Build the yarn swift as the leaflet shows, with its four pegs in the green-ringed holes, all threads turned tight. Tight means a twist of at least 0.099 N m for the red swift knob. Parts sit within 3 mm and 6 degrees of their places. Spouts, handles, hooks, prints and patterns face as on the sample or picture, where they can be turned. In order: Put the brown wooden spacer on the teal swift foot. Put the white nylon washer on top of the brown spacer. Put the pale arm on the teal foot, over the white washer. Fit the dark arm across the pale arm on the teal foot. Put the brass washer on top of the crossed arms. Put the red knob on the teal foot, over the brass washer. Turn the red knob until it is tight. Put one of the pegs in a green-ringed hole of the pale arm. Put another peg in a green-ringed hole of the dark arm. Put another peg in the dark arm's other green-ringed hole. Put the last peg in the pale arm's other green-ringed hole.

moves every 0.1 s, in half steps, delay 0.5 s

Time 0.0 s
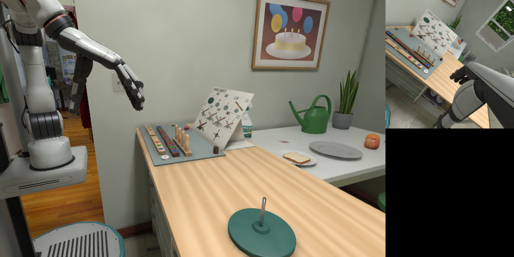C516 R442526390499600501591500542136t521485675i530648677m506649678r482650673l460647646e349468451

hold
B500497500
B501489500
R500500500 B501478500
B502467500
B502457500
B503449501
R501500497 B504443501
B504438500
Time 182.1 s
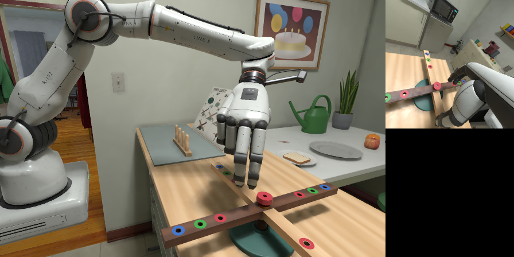C516 R534555362499600500469500405106t522502677i533627678m509631678r486557594l470556584e437470385

R456500595502466499500t500509500i500488500m500488500
R456500593500468500500t500509500i500488500m500488500
R458502593501468502500t500510500i500488500m500488500
R463502582503468501500t500510500i500494500m500488500
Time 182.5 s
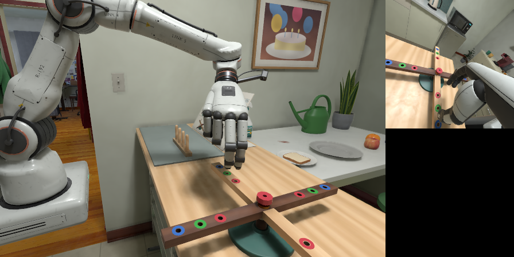C516 R526555380500600499496499400076t521517677i533612678m509616678r486557594l470556584e424463390

R468502568503466501500t500511500i500496500m500495500
R472500560503466501500t500500499
R473500562503464501500t500503499i500496499m500498499r500500498l500500499
R471500565502464499500t500502500i500499500m500498500r500500499l501500500
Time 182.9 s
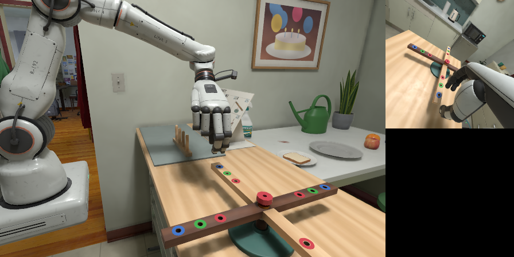C516 R517556401500600498522499402049t521528677i533597678m509600678r486557594l470556584e415460393

R469502565502464499500r500500501
R469502565503464501500t500504500r500500501l500500501
R468502568503464501500i500499500m500498500
R469502570502466499500t500506499i500497499m500496499r500501497l500500497
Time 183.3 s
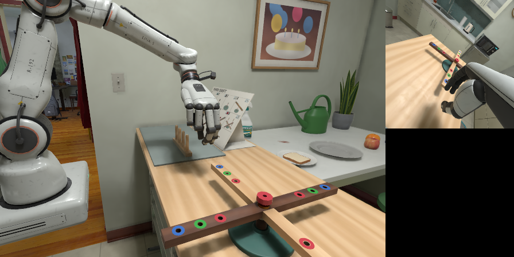C516 R511556417499600499546499411034t521537676i533591678m509593678r486557594l470556584e408458393

R469502572502464499500t500501500i500501500m501500500r500500499l501500500
R469504572503464501500m500502500r500500501
R470502567503468501500
R479500549503476501500m500501500r500500501
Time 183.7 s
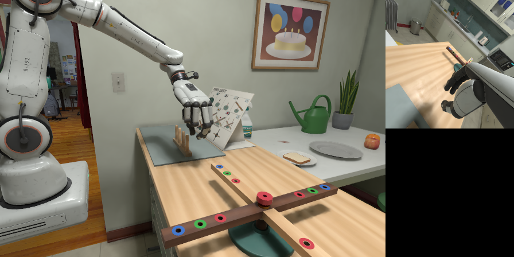C516 R504557432499600498569499428029t521541676i533590678m509591678r486557594l470556585e402456392

R487500530504484501500
R494500513
hold
hold
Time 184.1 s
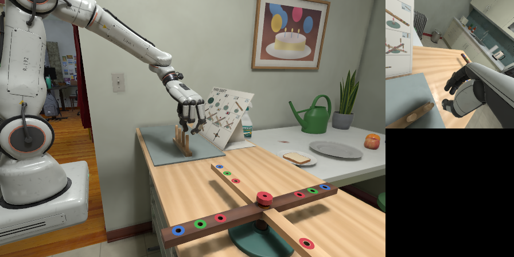C516 R497558448500600498586499449026t521543676i533591678m509590678r486557594l470555584e399456393

R501498496500500500500
hold
R499498498
hold
